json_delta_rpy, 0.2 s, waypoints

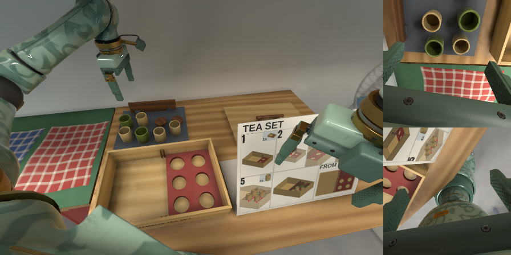R 343 -115 290, -1 1 -100, -21 -98 0, 110. L 470 437 241, 0 1 -100, -92 -39 0, 110. Base. Head 25 48. Camera 151 34 539, 61 28 -74, 42 -91 0

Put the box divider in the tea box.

{"right": {"position": {"x": -0.1, "y": -0.2, "z": -0.1}}, "left": {"position": {"x": -0.1, "y": -0.3, "z": 0.1}}, "base": {"forward": 8.8, "left": 7.9, "turn_left": -1.3}}
